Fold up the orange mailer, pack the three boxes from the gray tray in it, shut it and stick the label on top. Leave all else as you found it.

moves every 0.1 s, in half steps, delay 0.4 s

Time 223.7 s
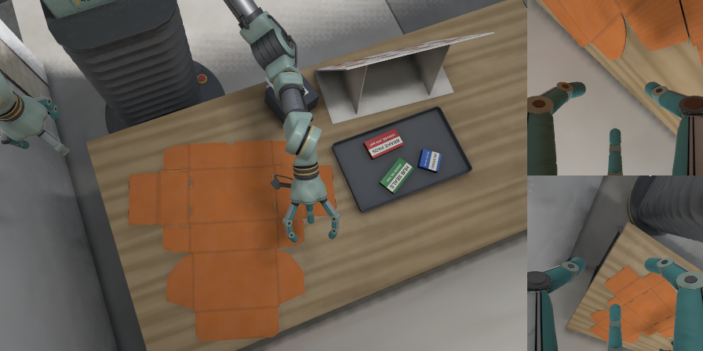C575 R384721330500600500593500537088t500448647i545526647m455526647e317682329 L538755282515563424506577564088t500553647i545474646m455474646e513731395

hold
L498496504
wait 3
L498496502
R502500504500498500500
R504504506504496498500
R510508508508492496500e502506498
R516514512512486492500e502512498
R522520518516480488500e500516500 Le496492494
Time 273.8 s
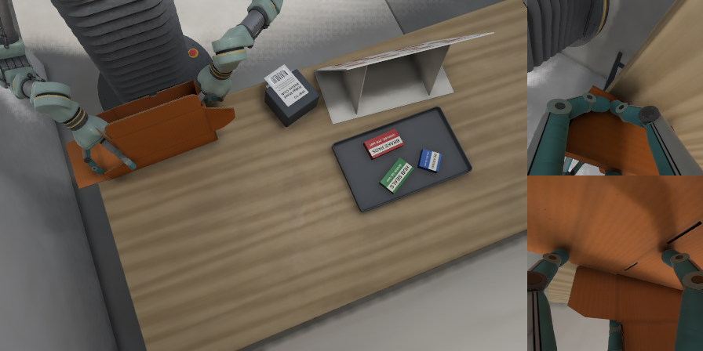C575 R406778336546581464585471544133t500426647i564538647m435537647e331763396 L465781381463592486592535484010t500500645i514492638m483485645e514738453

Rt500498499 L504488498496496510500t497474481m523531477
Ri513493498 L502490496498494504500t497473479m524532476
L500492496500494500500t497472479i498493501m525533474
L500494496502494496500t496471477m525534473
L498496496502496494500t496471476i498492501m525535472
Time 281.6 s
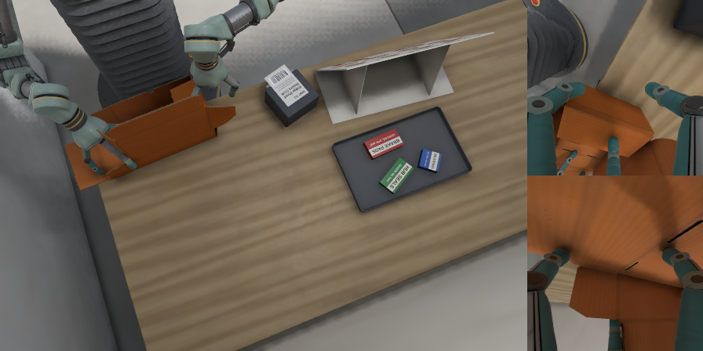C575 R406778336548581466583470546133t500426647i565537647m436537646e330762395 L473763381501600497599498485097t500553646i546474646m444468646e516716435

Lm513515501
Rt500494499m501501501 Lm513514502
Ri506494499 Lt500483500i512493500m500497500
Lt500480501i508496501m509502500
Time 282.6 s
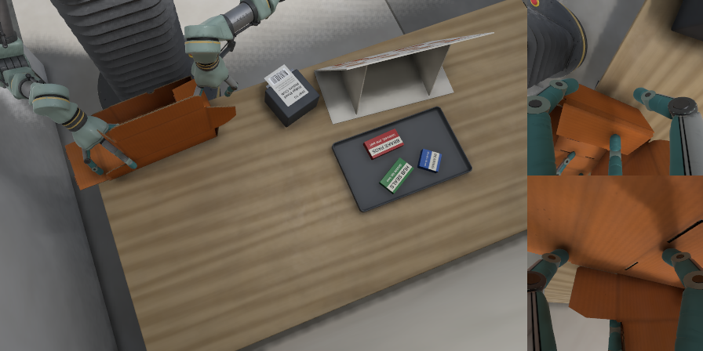C575 R407778336548581466583471546134t500426646i566537646m435538646e330762396 L473763381502600497599497486089t500532647i554469647m446468644e516715435

Ri504495501 Li506496499m513504500
Li507496498
Lm514504501
Rm502500501 Lm514503501
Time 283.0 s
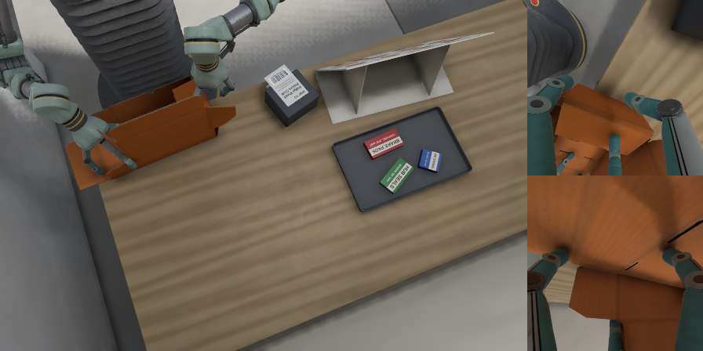C575 R407778336548581466584471546134t500426646i566537646m435538646e330762396 L473764380503600498599497487089t500523647i563464648m446468643e516715434

Lm513503501
Ri503494501 Lm513503500
hold
Rm503500500 L496518504510496508500
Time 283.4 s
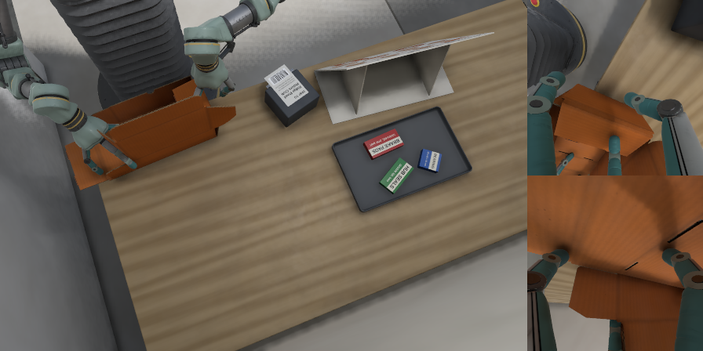C575 R407778336548581466583470547134t500426646i565537646m435538647e330762395 L473764380503600498599497487095t500523647i571459646m446467642e516715434

L488518502510490524500m513503500
L482516502510484538500
Rm502500500 L476514500508482546500m512502500
L472510498506480548500m510501500
L470508496504480550500m508501499
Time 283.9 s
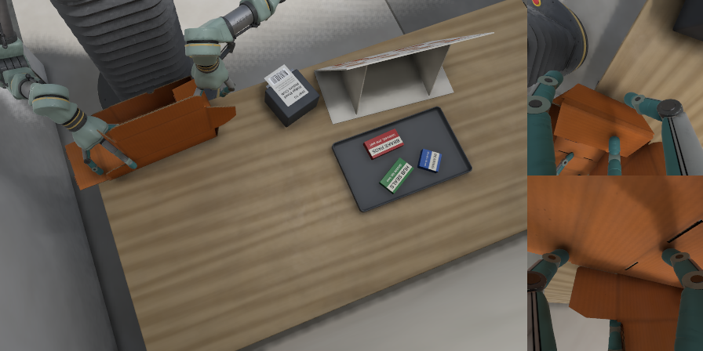C575 R407778336548581466583470547133t500426646i565537647m436537647e330762395 L473764380498600499599502489095t500523647i571459646m447468640e516716435

Ri502495500 L474510498492480544500m506501499e502558552
L480514502476478538500
Rt500495500 L486518506462476530500
L492520508456476526500
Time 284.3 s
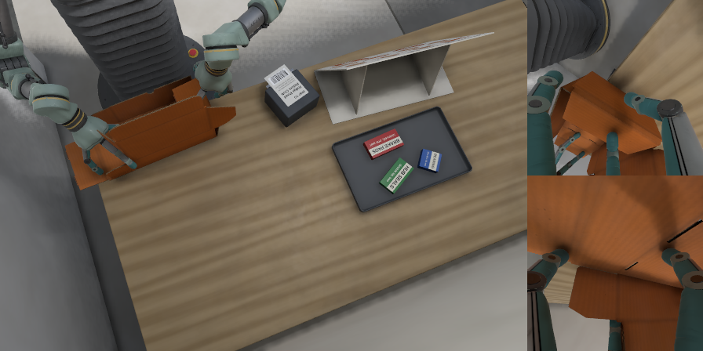C575 R407778336548581466583470547133t500426646i565537647m436537646e330762395 L467766380468595499595532501087t500523647i571459646m460470639e517722441

L492516506458478522500
Rt500495499m502501501 L494510502462480520500
Ri502495502 L492506500466482518500i499500501
L492502500468482516500i498500502
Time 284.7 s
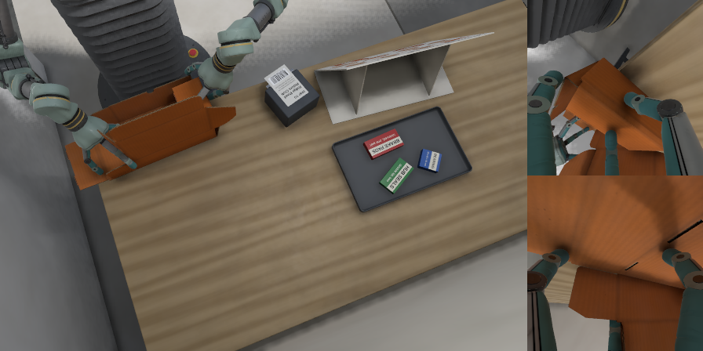C575 R407778336547581466584471546133t500426647i565537646m435537646e330762395 L465768380455587480588547505086t500523647i571459646m462471639e518734454

Rt500495498 L492502498476486512500t500500499i495501503
Rm502502500 Li493502504
Ri502495501 Lt500499499i490504504
Lt500498499
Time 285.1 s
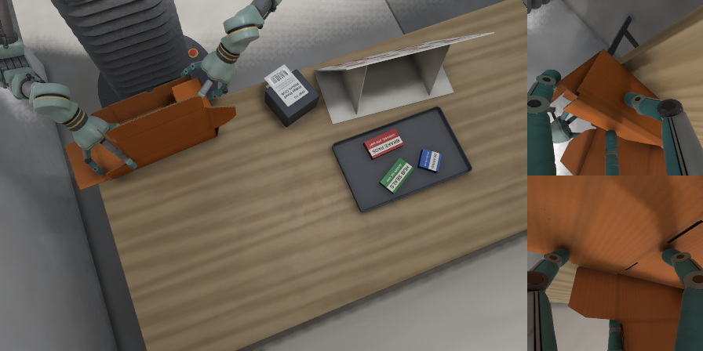C575 R407778336547581466584471547133t500426647i565537647m435537647e330762395 L463769380450574456582558503088t500523647i574458646m462471639e516743468

hold
Rt500495499
hold
Ri501495500m503501500 L498500498t500499501i504500497m504510505
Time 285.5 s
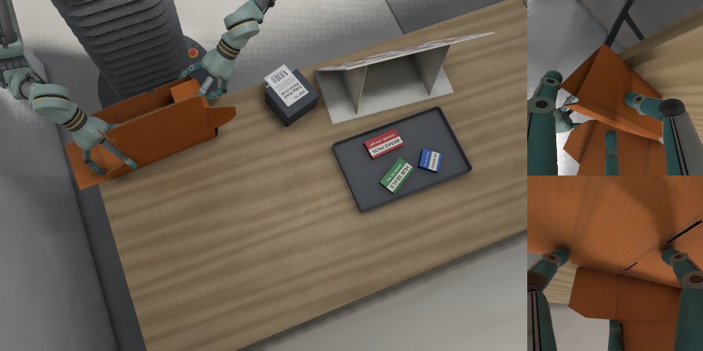C575 R407778336548581466583470547133t500426646i565537647m435537647e330762395 L463769380449571452580559503085t500524646i569459648m462471639e514745472

Lt500499502i506499496
Lm505509504
Rm502502501 Lt500499501i503499498m501502504
Lt500499500m502503504
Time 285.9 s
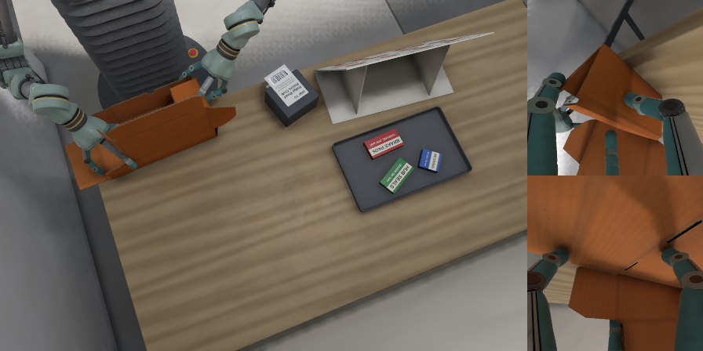C575 R407778336548581466583470547133t500426646i565537647m435537647e330762395 L463769380449571451580559503083t500523646i568459648m462472640e514745472

Lt500499499i501500499m503505504
hold
Lt500501499m499501499
Ri500495502m503501500 Lt500501499m497501497
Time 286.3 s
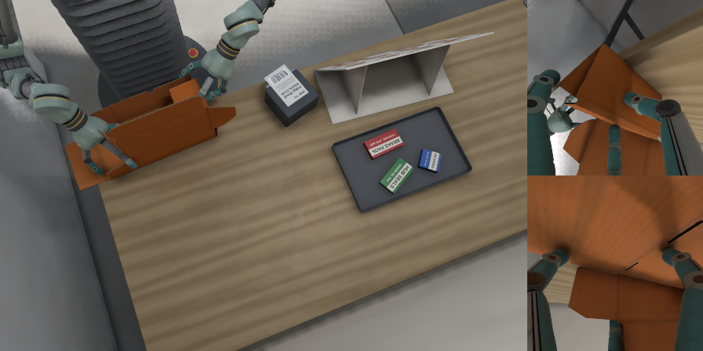C575 R407778336547581466584471547134t500426647i565537646m435538647e330762395 L463769380449571451580559503083t500522648i574458644m465478646e514745473

Lm494500497
Rm503501500 Lm495501496
Lm497502497
Lt500499501m501502500
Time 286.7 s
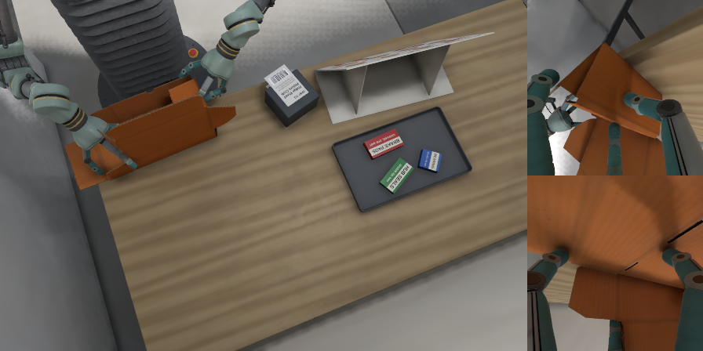C575 R407778336547581466584471547133t500426647i565537646m435537647e330762395 L463769380449571451580559502084t500523647i574458644m464479646e514745473

Lm503500502
Lm505499503
Lm509500503
Lm510500504
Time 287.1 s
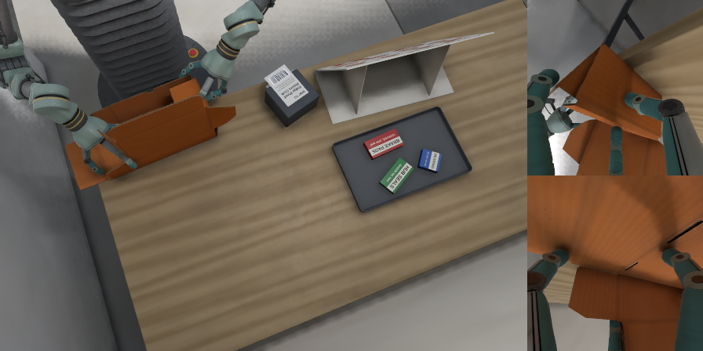C575 R407778336547581466583471547133t500426647i565538646m435537646e330762395 L463769380449571451580559503086t500523646i574458644m460480644e514745472

Ri500494502 Lt500500499m511502503
Rm503501501 Lm510504500
Lm508507497
Lm499506497
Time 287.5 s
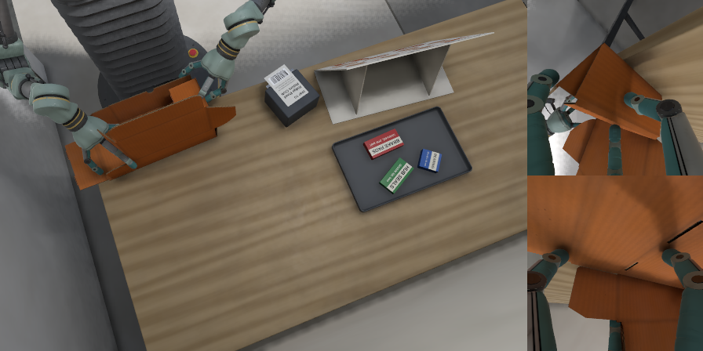C575 R407778336547581466583471547133t500426647i565538646m435537646e330762395 L463769380449571451580559503084t500522647i574458644m464477648e514745472

L498502498500498498500m493505497
L498502494496494496500m489505496
L498500490494490496500t500500501m489505496
L498496490492488496500t500501501m495503496
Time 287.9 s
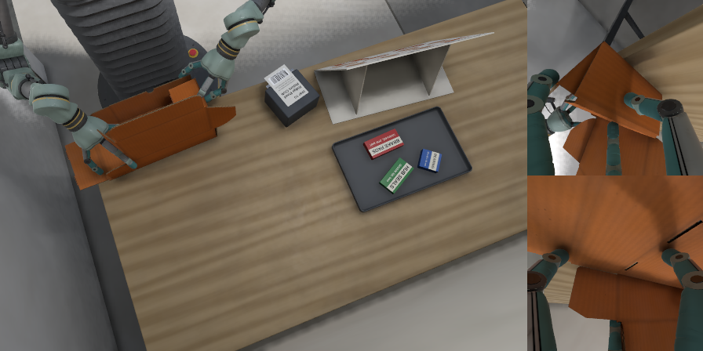C575 R407778336548581466583471547133t500426647i565537647m435538647e330762395 L463769380449571451580560502082t500523646i574458644m467478648e514745472

L498494490492492496500i501500499m503498500
Ri499494501 Li501500499m507496502
Lt500498499i501500498m507497503
Lt500497498i501500498
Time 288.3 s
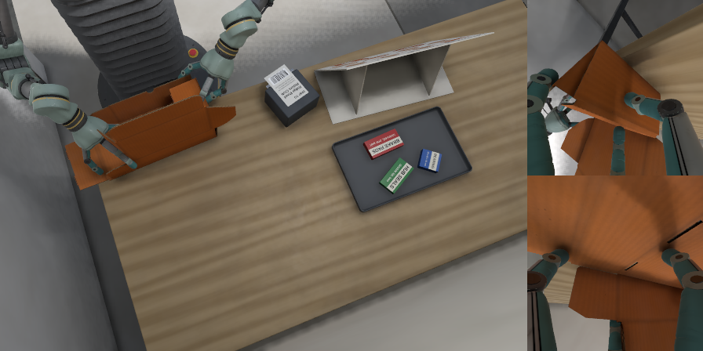C575 R407778336548581466583471547133t500426646i565537647m435537647e330762395 L463769379453570447581558504089t500523647i576458643m456484644e513747473

Lt500496498i501500498
Lt500495498i502500498
hold
Lt500500501m501499500
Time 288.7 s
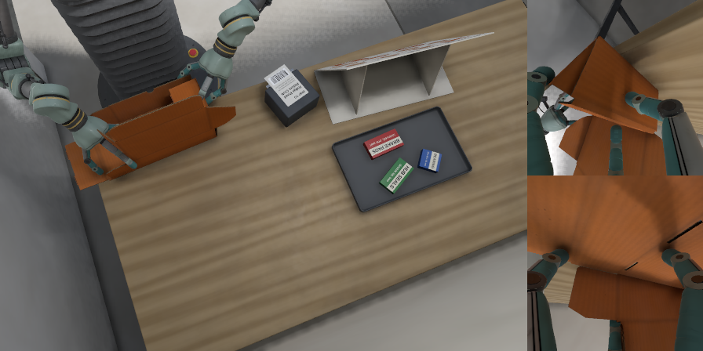C575 R407778336547581466583471547133t500426646i565537646m435537647e330762395 L463769378455570445582557504088t500524647i579458640m463480646e513747474

Ri499494502 Lt500501501
Lt500502501i496500503
Li481507508
Rm503500500 Li479508508
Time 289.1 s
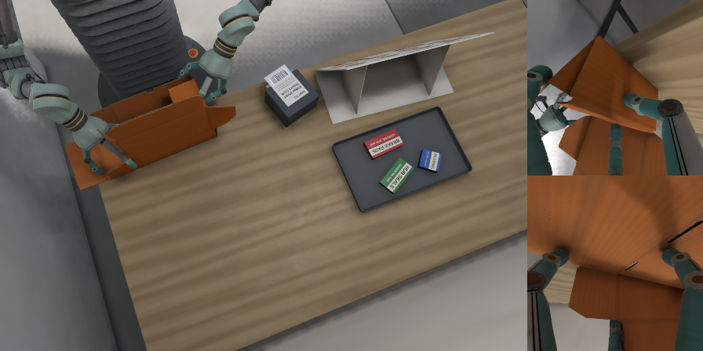C575 R407778336547581466583471547133t500426647i565537646m435537647e330762395 L463769378455570444582557504088t500523647i581458638m464479646e513747474

Lt500499499i478506507
Lt500498499i477506505
Rm503501500 Lt500496498i477507504
L500500498500498500500t500496498i479509503
Lt500495498i480512502
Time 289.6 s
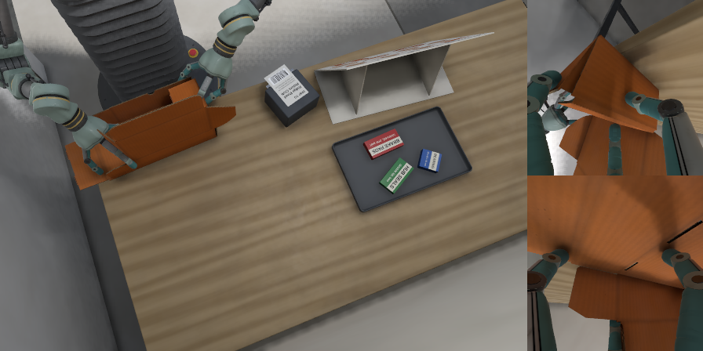C575 R407778336547581466583471547133t500426647i565538646m436537646e330762395 L463768378454570445582557504079t500524647i567461644m464479646e513747474

Rt500495500i500493502 L500500496t500496499i484513501
Rm503502501
Ri502492501
Rt500495499
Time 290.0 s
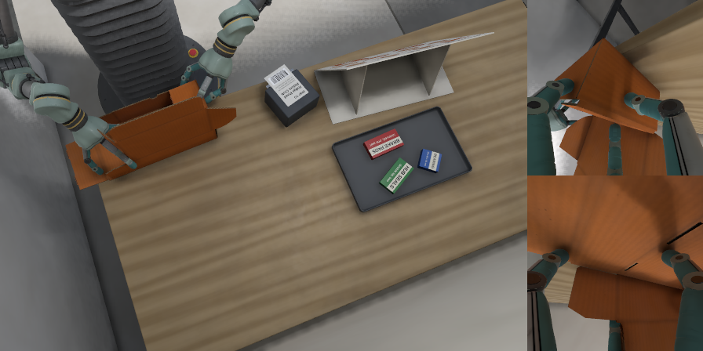C575 R407778336547581465584471546132t500426646i563538647m435536646e330762395 L463769379454570445582557504068t500522646i553466648m464479646e513747474

Ri503491501m504503501
hold
Rt500495498i504491500
Lt500503502i509495500
Lt500505502i511493499
Rt500495499i505491500m504503500 Lt500506503i513492498
Ri505490500 Lt500505501i510493497
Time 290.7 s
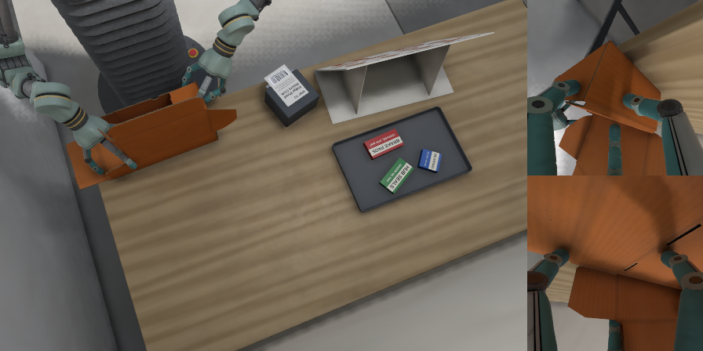C575 R407778336547581465584471546132t500426647i562538647m435537647e330762396 L463769378454569444582557505065t500521646i551470648m464479646e513748474

Lt500501500i501497499
Ri505490500 Lt500497499i493501502
Ri506490500
hold
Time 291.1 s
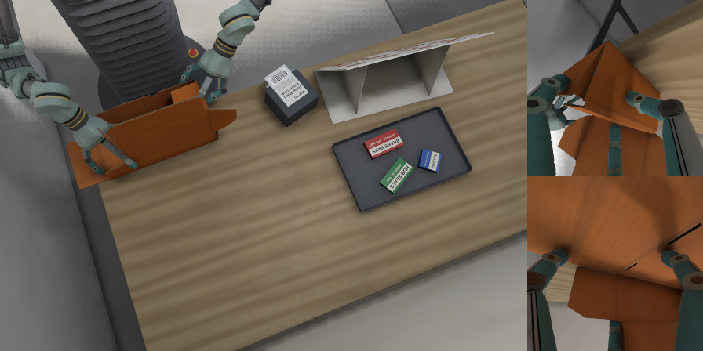C575 R407778336547581464584471546132t500426646i563538647m436537647e330763396 L463769378455570444582557505081t500527648i567462646m464479646e513747474

hold
hold
Ri507489500 L502498490502500498500
Rm503503500 L504498484504502498500
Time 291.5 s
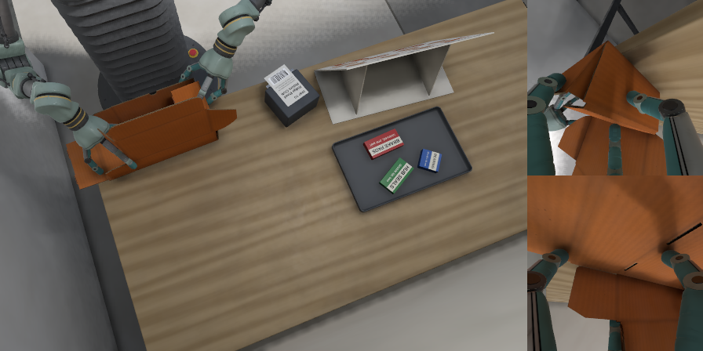C575 R407778336547581464584471545132t500425646i563538646m436537647e331763396 L463769378455570444582557505080t500526648i566461646m464479646e513748474

L506498478504502496500
Rt500495499m502504500 L506498476504502496500
Ri507489500 L504498480
Ri508489500 Lt500497498
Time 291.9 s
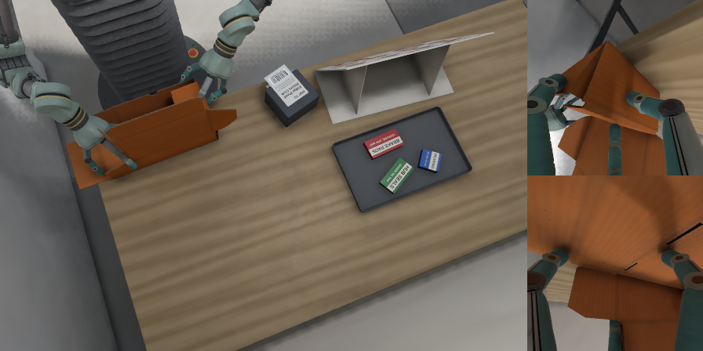C575 R407778336547581464584471545132t500425646i563538646m436537647e331763396 L464769378455570445582557505079t500525648i565461646m464479646e513747473

Lt500495497
Lt500493497
Lt500493498
hold
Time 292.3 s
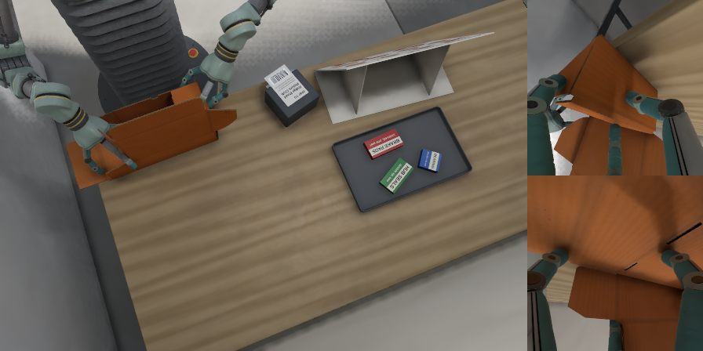C575 R407778336547581465584471545132t500425646i564538647m436537647e331763396 L465769375455572447583555505079t500524647i565460646m464479646e513746469

Ri509489499 Lt500498501
hold
Rt500495500
L498500496504502496500
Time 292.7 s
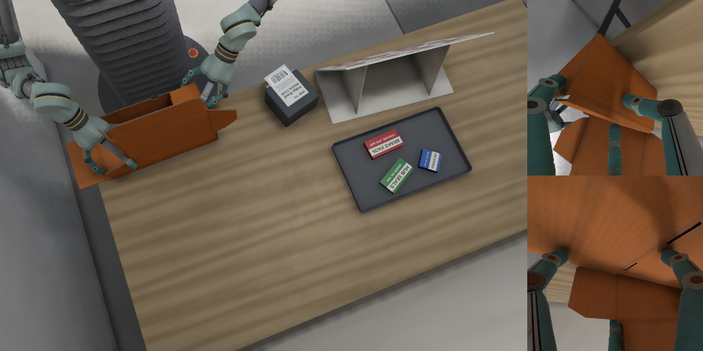C575 R407778336547581465584471545132t500425646i564538647m436537647e331762396 L465769375455572447583555505075t500519645i565460646m464479646e513746469

L498502496510508488500
Rt500495499i509489499m501504500 L496502494518510480500e504476448
L494504492526510470500
Ri510489499 L492504490532508462500
R498538508498498498500 L490504490536506456500
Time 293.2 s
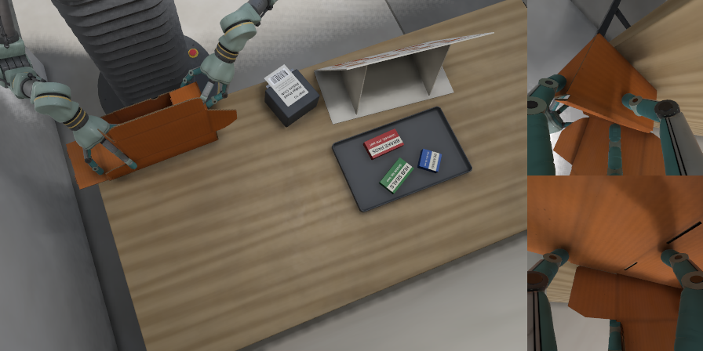C575 R407778336547581464585471545132t500425647i564537647m436537647e331763396 L465769375456574449584554505075t500519646i565459646m464479646e514745467

R498538508498498496500t500495498 L492506490536504456500
R498538508496498494500i510490498 L494510490534502462500
R496538508e494522538 L494514490532502466500t500507500m500501500
R496538508496498494500t500496499e494522538 L496516490530500470500t500510500m500502501
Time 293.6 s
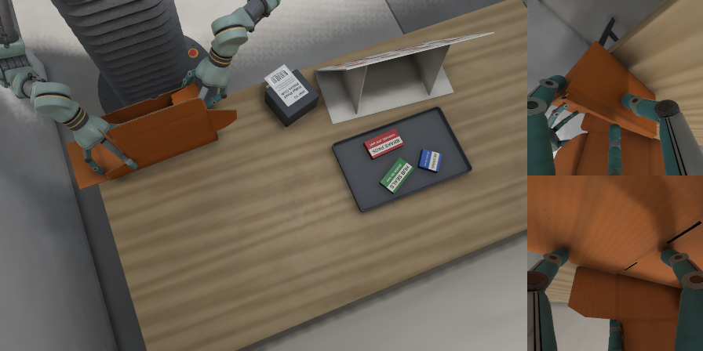C575 R407778336547581464584471545133t500425647i564537647m436537647e331762396 L464770374468588464593537507075t500519646i564459646m464479646e514738454

R498538508496500496500m500503499e494520536 L496518492530500472500t500511500m500503501
Ri511490498e492516532 L498518494528502476500m501503501
L498522498526500482500t500498500m502503500
Rt500497500 L498530504518498486500t500493500
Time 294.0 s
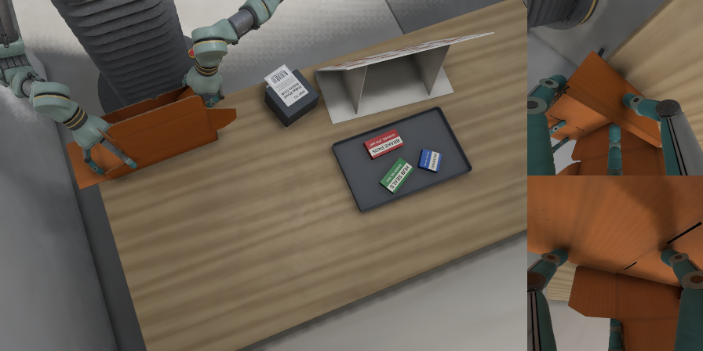C575 R407778336549579463584469546133t500425646i564537647m436538647e330763398 L464772374485597481598517511079t500525647i565460646m464479647e512730440

Ri511491498m500502499 L498538510514498490500
L496542512510496490500
L496534510
Rm499502499 L498522506504498494500
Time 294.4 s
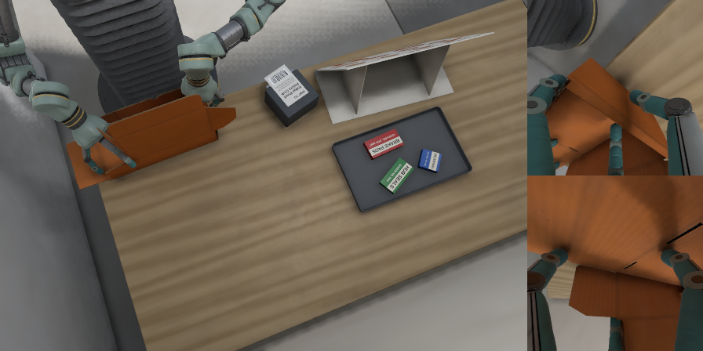C575 R407778336550578462583469546133t500425646i564537647m436538647e330764398 L463775374495600496599505512080t500527647i564461646m464481647e508726431

Lt500499500m500498499
Ri512491499 Lm500497499
Rm499501500 Lm500496498
Rt500497500
